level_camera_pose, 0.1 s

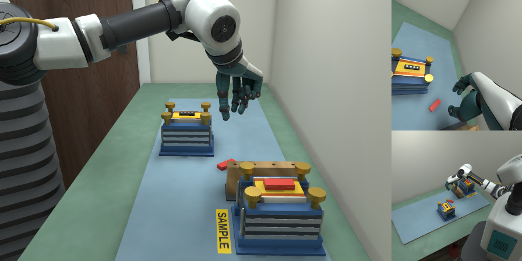R 76 242 638, -1 100 1, 59 -1 81, 33, tips 15 22 125, 24 70 126, 6 71 125, -10 40 66, -21 39 60. Base. Camera 398, -1 41 91, 100 1 0
R519561409499600501559499581033t500500500i500500500m500500500r500500500l500500500 B500500500

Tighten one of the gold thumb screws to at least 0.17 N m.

R518560411500600501559500581033i500499500 B492544500
